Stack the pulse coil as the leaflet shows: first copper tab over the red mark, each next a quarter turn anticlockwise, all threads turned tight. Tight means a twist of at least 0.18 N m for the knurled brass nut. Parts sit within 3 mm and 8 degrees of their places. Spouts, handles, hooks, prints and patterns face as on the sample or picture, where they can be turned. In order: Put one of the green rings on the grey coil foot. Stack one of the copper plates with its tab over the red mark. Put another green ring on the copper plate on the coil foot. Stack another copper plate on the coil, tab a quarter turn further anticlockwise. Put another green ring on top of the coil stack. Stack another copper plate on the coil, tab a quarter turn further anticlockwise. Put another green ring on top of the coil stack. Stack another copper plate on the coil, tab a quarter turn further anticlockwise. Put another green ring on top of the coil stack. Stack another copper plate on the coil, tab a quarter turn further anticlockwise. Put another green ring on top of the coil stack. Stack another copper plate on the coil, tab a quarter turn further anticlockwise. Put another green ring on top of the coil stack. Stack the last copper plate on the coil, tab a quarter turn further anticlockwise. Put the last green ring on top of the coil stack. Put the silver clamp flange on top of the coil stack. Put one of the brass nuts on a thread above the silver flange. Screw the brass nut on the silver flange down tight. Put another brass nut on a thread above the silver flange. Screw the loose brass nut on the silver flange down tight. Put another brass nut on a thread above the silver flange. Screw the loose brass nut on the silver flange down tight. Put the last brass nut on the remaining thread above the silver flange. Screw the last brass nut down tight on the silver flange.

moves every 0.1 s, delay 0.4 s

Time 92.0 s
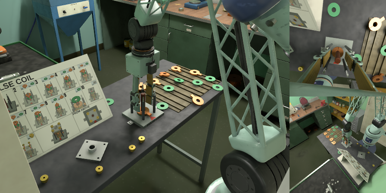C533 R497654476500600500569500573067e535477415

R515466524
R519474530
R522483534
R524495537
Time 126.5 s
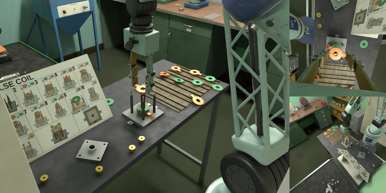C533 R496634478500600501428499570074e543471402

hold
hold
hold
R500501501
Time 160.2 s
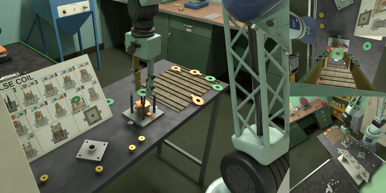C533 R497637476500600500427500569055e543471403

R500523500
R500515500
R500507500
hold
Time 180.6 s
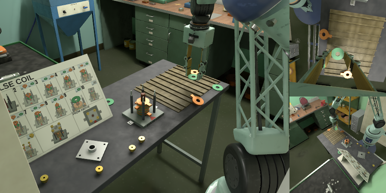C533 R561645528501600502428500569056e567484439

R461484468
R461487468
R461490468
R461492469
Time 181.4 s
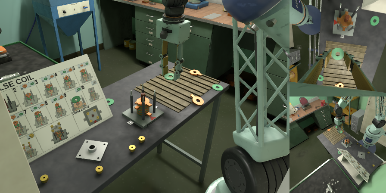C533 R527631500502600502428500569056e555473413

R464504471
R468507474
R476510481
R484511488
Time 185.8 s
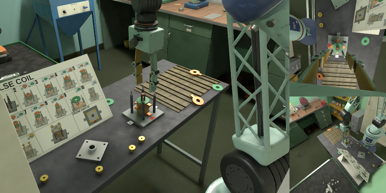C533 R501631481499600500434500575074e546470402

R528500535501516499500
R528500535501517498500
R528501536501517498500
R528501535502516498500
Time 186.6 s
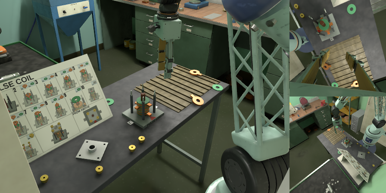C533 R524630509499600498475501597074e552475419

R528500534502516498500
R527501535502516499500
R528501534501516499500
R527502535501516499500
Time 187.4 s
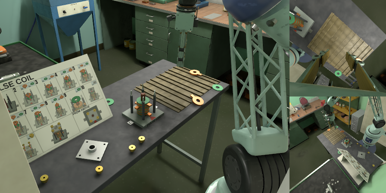C533 R547630539499600499523502597074e560484438

R527534535501516499500
R527539534502516499500
R524539530502514499500
R519534525502512499500
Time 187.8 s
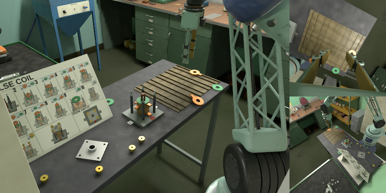C533 R559635554500600499547501588074e565491450

R515525518502509499500
R509517513502506499500
R504509506
R501505502
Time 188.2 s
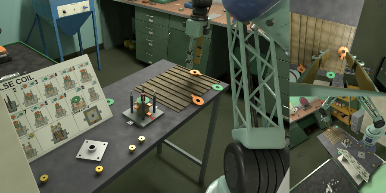C533 R570650567499600498565502576074e570504466

hold
R499501500
R500501500501500500500
hold
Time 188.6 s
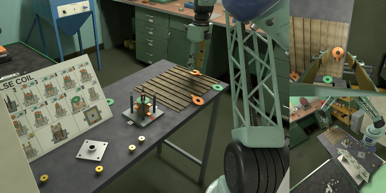C533 R573657572500600499571501571074e573510473

hold
hold
R500503500500499500500
R500506500500498500500
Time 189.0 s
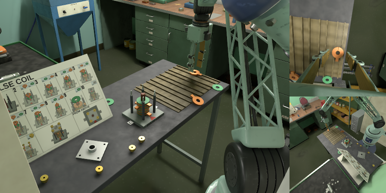C533 R573657572500600500571500571074e573510472

R500511500
R500513500
R500511500
R500507500
R500503500
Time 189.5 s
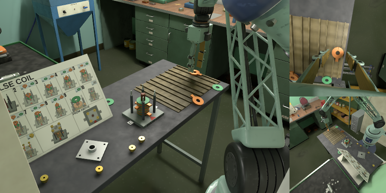C533 R574658572500600500570500572074e573510473

hold
hold
R500500500500500500472
hold
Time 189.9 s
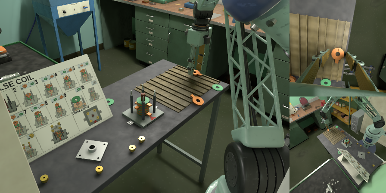C533 R574663572500600500569500572074e573512474

hold
hold
hold
hold
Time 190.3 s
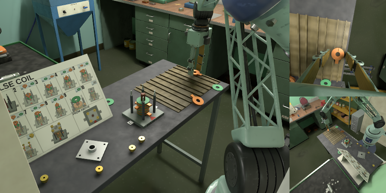C533 R574663572500600500569500572067e573512474

hold
R499496500
R498490498500499500500
R495480494500497500500
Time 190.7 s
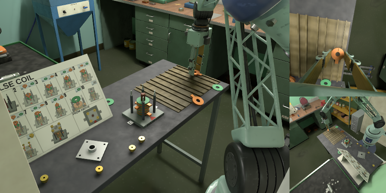C533 R574663572500600500569500572056e573512474

R491471489500495500500
R486462482500492500500
R481458475499489500500
R477456470499486500500
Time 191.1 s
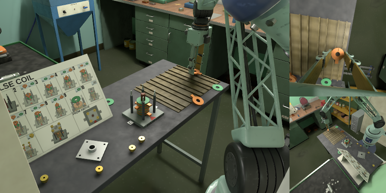C533 R573661571500600500569500573056e572511474

R474458467498485500500
R473464466498484500500
R473473466498484500500
R473484465498484500500
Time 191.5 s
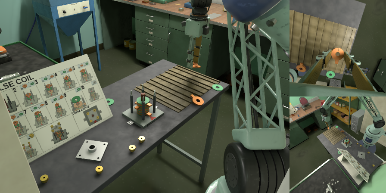C533 R566644563500600501558499581056e569501463

R473491466498484501500
R473496466498484501500
R473499466498484501500
R473500466498484500500
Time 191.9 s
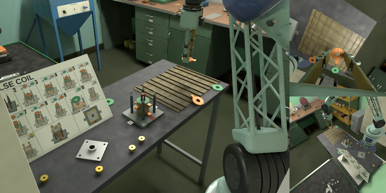C533 R555631548501600502537498593056e564489446

R473500466499484500500
R473499466499484501500
R473499466499484501500
R473499466498484501500
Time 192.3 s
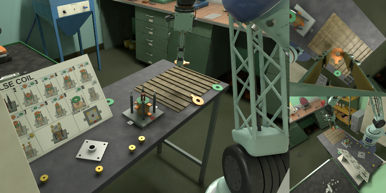C533 R543630534501600501514499599056e560482435

R473500466498484501500
R473500465498484501500
R473499466498484501500
R473499466499484500500
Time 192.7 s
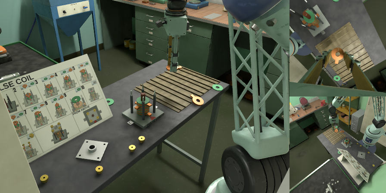C533 R531629519501600502490498599056e555478425

R473500466499484500500
R473499466499484501500
R473499466498485501500
R473500466498485501500
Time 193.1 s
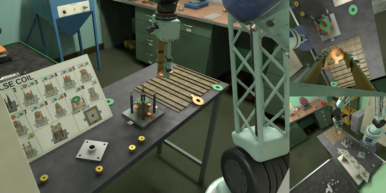C533 R520629504501600501466499594056e551474415

R474501467498485501500
R477505471498486501500
R480509476498488502500
R486512482498492502500
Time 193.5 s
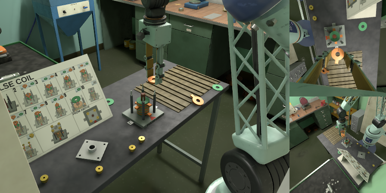C533 R508629489502600502445499584056e548471406

R491511489499495501500
R496508495
hold
R500501500
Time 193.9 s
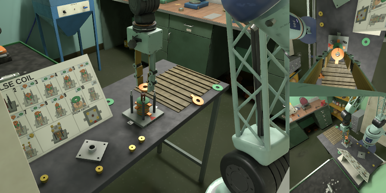C533 R499632478501600501430500571056e545470401

hold
hold
hold
R500501501
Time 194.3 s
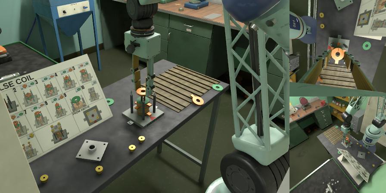C533 R497635475501600501428500569056e543471402

R500502501
R500504501499499501500
R500506500
R500511500500500500500
R499515500
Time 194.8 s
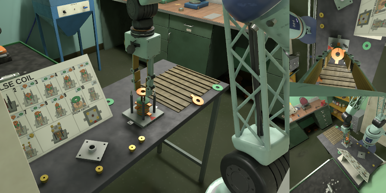C533 R497636476501600501428500569056e543471402

R500516500
R500514500
R500510500
hold
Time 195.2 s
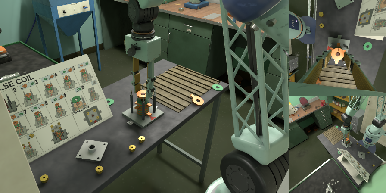C533 R497640476500600500427500569056e542472404

R500500500
hold
hold
R500501500500500500511
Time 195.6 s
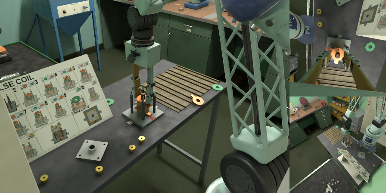C533 R497645476500600500427500569056e540473408

hold
hold
hold
hold
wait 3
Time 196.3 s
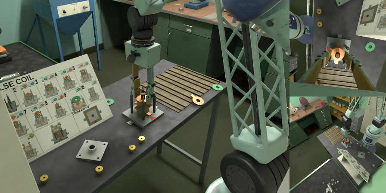C533 R497645476500600500427500569068e539474408

R500495500500500500507
R500490500
R500480500
R501474500
R505471502500502500500
R509474506500505500500
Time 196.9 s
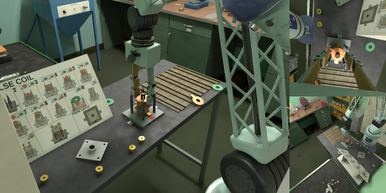C533 R497645476500600500427500569067e540473408

R517482510499508501500
R524490513499510501500
R531497517499513501500
R534500519500515500500
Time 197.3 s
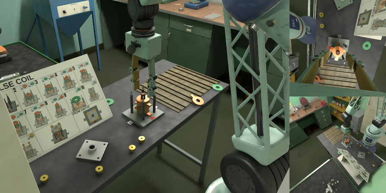C533 R498634476500600501428499569074e544470401

R537500520500516500500
R536500520500516500500
R537501521501516500500
R537501521501516499500
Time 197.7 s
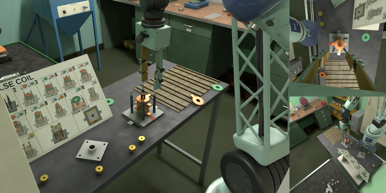C533 R507629481498600500439499579074e550469400

R537500520501516499500
R537500520500516499500
R538500520500517499500
R537501521501517499500
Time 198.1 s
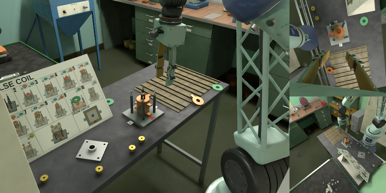C533 R523629490495600500460498591074e556470404

R537501520501516499500
R537501520501516499500
R537501521501516500500
R537500521501516500500
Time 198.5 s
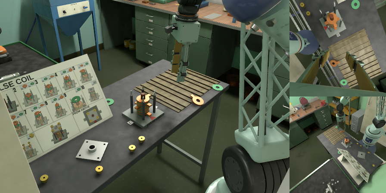C533 R539629499494600500483499599074e562470408

R537501520501516499500
R537503521501516499500
R537510521500516499500
R537517521500517500500
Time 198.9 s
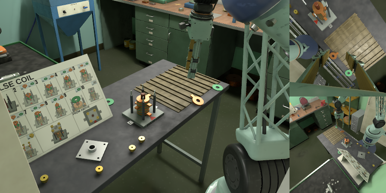C533 R555629508492600502507499600074e568472413

R536526521501517500500
R537533520501516499500
R537540520501516499500
R536543520501516499500
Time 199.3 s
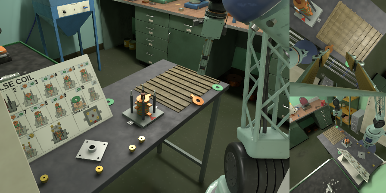C533 R571631516492600503530500595074e574475420

R532539518501514499500
R526533516502512499500
R520524511502509499500
R513517507502506499500
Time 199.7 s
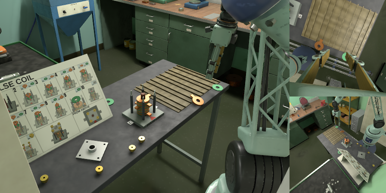C533 R586644525491599504553501585074e582481434

R506509503
R502505501
hold
hold
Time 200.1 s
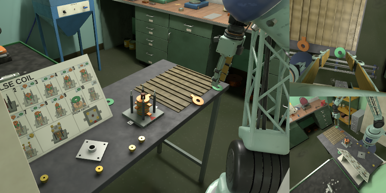C533 R598658532491599506567502574074e590489446

hold
R500503500
R500506500
R499510501
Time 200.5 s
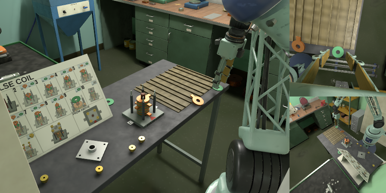C533 R600661532492599507569500573074e590490447

R499512501
R499511501
R500507501
hold
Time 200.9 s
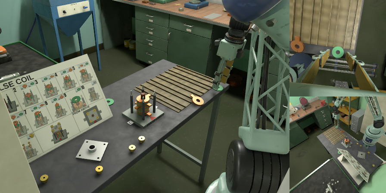C533 R600662532492599508569500573074e590491448

R500501500
hold
hold
R500499500500500500472
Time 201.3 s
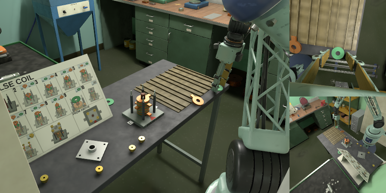C533 R599666533492599507569500573074e591493451

hold
R500500500
hold
hold
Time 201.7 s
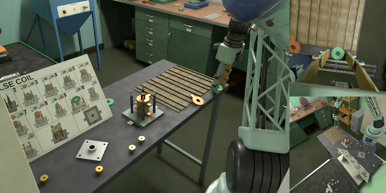C533 R599666533492599508569500573074e591493451

hold
hold
hold
hold
